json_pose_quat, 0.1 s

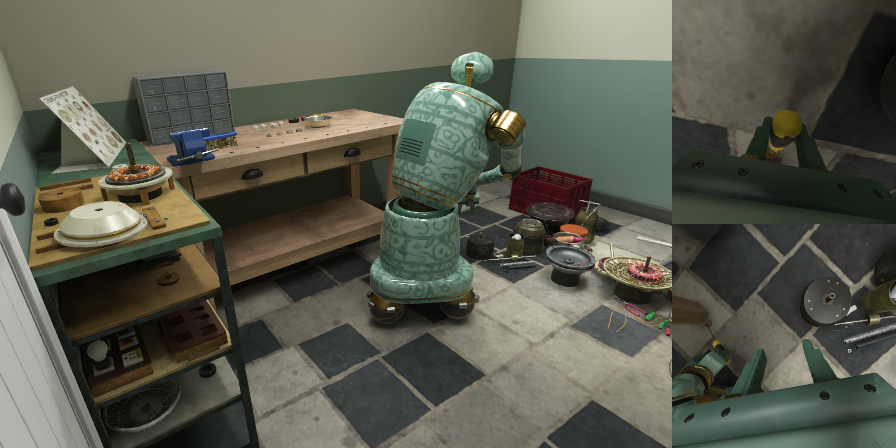R 484 158 321, 16 26 -95, 85 -53 0, 51. L 275 271 95, -1 21 -98, -100 -1 0, 32. Base. Camera -1197 -1228 1237, 48 77 -42, 84 -54 -5
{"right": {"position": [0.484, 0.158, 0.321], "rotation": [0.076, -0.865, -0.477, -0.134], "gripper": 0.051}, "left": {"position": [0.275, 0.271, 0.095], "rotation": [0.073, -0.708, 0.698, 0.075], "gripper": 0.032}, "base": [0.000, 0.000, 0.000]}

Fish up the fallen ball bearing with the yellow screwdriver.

{"left": {"position": [0.276, 0.263, 0.091], "gripper": 0.023}}
